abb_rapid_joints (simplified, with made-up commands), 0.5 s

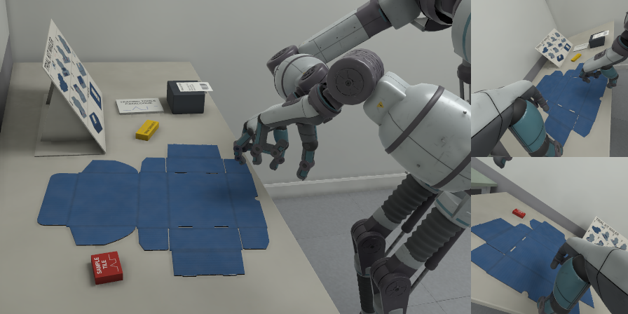R joints 64 21 -74 122 9 -103 76, 548 97 103, 8 -1 -100, 100 0 8, 42, tips 22 13 152, 23 97 146, 8 54 93. L joints 31 63 -3 126 72 -77 2, 564 347 252, -1 1 -100, -84 55 1, 51, tips 22 -9 153, 22 -105 155, 9 -55 93. Torso joints 508. Base. Camera 819 1204 772, -16 -85 -50, -99 13 10
T_ROB_R: MoveAbsJ [63.8,20.6,-74.0,122.0,8.5,-103.3,76.2], v10, fine, tool0;
T_ROB_R: g_MoveTo 42.5;
T_ROB_R: Set_thumb [21.8,12.8,152.1];
T_ROB_R: Set_index [22.8,97.3,145.8];
T_ROB_R: Set_middle [8.1,54.0,93.3];
T_ROB_L: MoveAbsJ [31.1,63.5,-3.0,125.7,71.8,-76.5,2.3], v10, fine, tool0;
T_ROB_L: g_MoveTo 50.9;
T_ROB_L: Set_thumb [21.7,-8.7,153.1];
T_ROB_L: Set_index [21.8,-105.2,154.6];
T_ROB_L: Set_middle [8.5,-54.7,93.4];
Set_torso [507.9];
Set_base [0.0,0.0,0.0];

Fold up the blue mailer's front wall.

T_ROB_R: MoveAbsJ [62.2,21.5,-75.9,120.0,6.2,-99.4,77.6], v80, fine, tool0;
T_ROB_R: g_MoveTo 28.3;
T_ROB_R: Set_thumb [23.9,24.7,136.7];
T_ROB_R: Set_index [25.0,90.2,135.9];
T_ROB_R: Set_middle [8.1,54.0,93.1];
T_ROB_L: MoveAbsJ [46.3,50.2,-21.5,113.9,72.6,-78.4,-18.9], v300, fine, tool0;
T_ROB_L: g_MoveTo 47.9;
T_ROB_L: Set_thumb [21.7,-10.7,153.1];
T_ROB_L: Set_index [21.8,-103.7,154.6];
T_ROB_L: Set_middle [8.5,-54.7,93.3];
Set_base [0.1,-0.1,0.0];
